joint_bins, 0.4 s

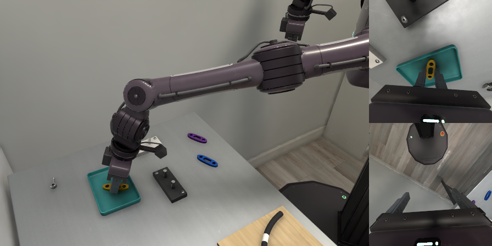R joints 152 8 -117 125 -39 41 -149, 307 15 216, 0 0 -100, 0 100 0, 110. L joints 89 41 -122 30 -53 21 113, 650 556 20, 27 11 -96, -36 93 0, 21. Torso joints 673. Camera 277 999 641, 30 -74 -60, -93 -37 0

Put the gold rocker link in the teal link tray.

128 128 128 128 128 128 128 255 128 128 128 128 127 128 128 83 128
